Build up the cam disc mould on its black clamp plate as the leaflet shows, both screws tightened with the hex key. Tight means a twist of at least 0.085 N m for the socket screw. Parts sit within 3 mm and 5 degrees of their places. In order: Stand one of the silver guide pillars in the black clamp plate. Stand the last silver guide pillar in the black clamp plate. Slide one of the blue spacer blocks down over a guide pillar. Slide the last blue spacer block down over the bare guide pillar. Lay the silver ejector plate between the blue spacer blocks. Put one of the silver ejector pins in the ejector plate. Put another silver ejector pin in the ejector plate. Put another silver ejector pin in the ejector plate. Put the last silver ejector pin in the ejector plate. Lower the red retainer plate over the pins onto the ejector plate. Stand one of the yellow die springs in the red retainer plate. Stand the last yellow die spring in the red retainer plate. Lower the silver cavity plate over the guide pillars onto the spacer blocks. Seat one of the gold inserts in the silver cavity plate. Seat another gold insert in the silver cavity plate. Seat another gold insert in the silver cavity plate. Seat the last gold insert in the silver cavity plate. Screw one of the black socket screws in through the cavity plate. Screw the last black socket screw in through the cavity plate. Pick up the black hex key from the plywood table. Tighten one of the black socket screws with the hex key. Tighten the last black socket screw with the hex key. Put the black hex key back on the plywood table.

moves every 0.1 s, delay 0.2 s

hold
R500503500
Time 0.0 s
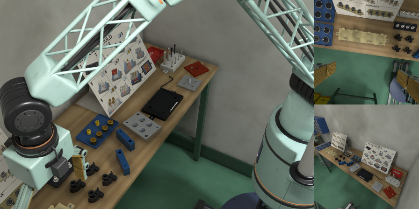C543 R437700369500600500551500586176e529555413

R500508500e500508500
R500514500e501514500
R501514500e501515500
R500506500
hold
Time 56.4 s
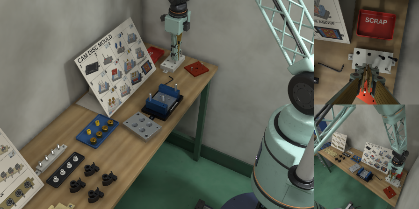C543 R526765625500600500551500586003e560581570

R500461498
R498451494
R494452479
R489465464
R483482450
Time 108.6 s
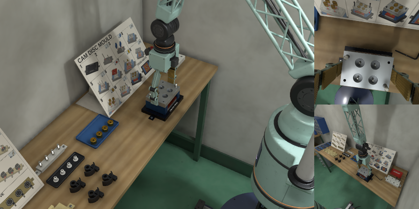C543 R509763550500600500551500586139e536565529

hold
R500498500
R500491500
R499480499500502500460
R494466496500510500460
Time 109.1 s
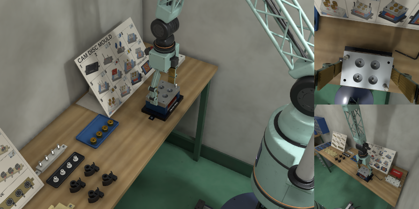C543 R509761550500600500551500586150e537564529

R485456491500520500460
R470461482499526499500
R456476474499528499460
R447495470499529499460
R445506468499529500460
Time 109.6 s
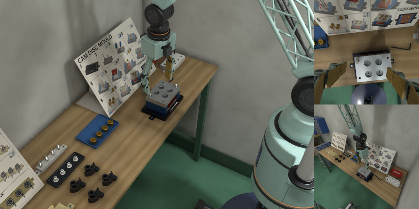C543 R497743544500600501578500563111e542553515

R445515468499529501460
R446520468499529501460
R448525469499529502470
R449529470499529502500
R453533472500528503500
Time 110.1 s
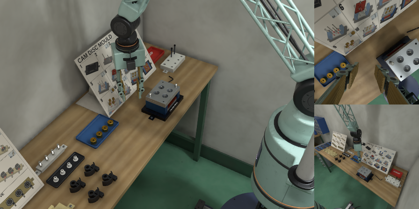C543 R471749529502600501598498519046e527561506

R459535475500526503500
R473531483500520503500
R486524492499512503500
R495513496499505503500
hold
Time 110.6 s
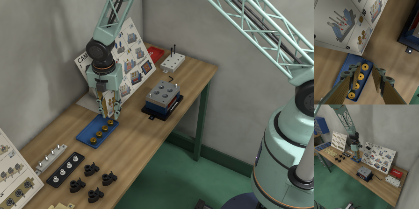C543 R451766518502600501596498474038e506579499

hold
hold
R500507500
R500512500
R500514501
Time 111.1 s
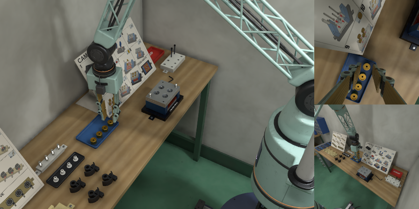C543 R451767518500600500596500473038e506580499

R500510500
R500506500
hold
hold
R500500500500500500477
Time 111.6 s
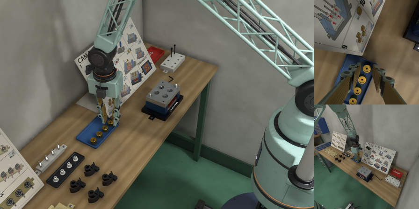C543 R451772518500600500596500473038e503583500

hold
hold
hold
hold
hold
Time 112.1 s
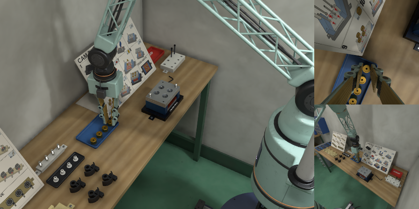C543 R451772518500600500596500473025e503583500

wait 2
R503492501500501500500
R508483504
R521472511499503499500
R533467519498504498500
R542465524498505497500
R546467526498505497500
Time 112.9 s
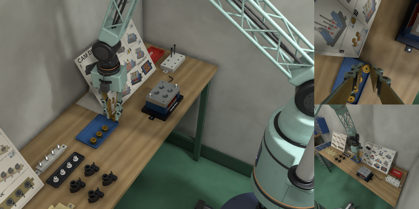C543 R457764521500600500595500470025e508577501

R549470527499506496500
R550472528499505496500
R551475528499505496500
R552478529499505495500
R553481530499506495500
